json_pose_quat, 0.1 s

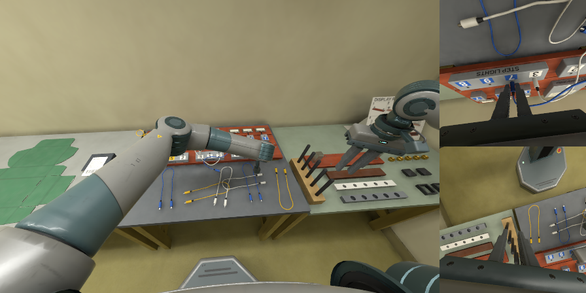R 395 -468 262, 0 0 -100, 42 91 0, 26. L 676 -205 80, 71 1 -71, -1 100 0, 14. Base. Camera 135 -10 686, 68 -5 -73, -8 -100 0
{"right": {"position": [0.395, -0.468, 0.262], "rotation": [0.001, 0.216, 0.976, 0.001], "gripper": 0.026}, "left": {"position": [0.676, -0.205, 0.080], "rotation": [0.383, -0.006, 0.924, 0.003], "gripper": 0.014}, "base": [0.000, 0.000, 0.000]}

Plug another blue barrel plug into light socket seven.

{"left": {"position": [0.676, -0.205, 0.081], "rotation": [0.384, -0.005, 0.923, 0.003], "gripper": 0.000}}
